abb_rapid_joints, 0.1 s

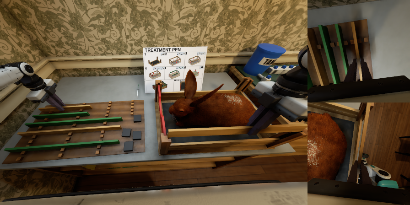R joints 128 83 -123 123 105 -101 -50, 293 -369 987, -20 2 -98, -98 -1 20, 9. L joints 83 46 -103 34 103 -75 -102, 559 537 840, 1 0 -100, 100 3 1, 15. Torso joints 375. Base. Head -3 50. Camera 147 -4 1340, 64 -3 -76, -5 -100 0
T_ROB_R: MoveAbsJ [128.5,82.9,-122.5,123.2,104.9,-100.7,-50.2], vmax, fine, tool0;
T_ROB_R: g_MoveTo 9.3;
T_ROB_L: MoveAbsJ [83.1,46.1,-103.3,34.1,102.7,-75.4,-101.6], vmax, fine, tool0;
T_ROB_L: g_MoveTo 15.3;
Set_torso [375.2];
Set_base [0.0,0.0,0.0];
Set_head [-3.0,49.9];

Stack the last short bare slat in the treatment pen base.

T_ROB_R: MoveAbsJ [128.4,83.8,-122.5,123.1,104.4,-101.0,-51.2], vmax, fine, tool0;
T_ROB_R: g_MoveTo 0.3;
T_ROB_L: MoveAbsJ [82.3,46.2,-103.0,34.2,102.6,-74.3,-101.5], vmax, fine, tool0;
Set_base [-0.2,0.0,0.0];
Set_head [-3.0,49.8];
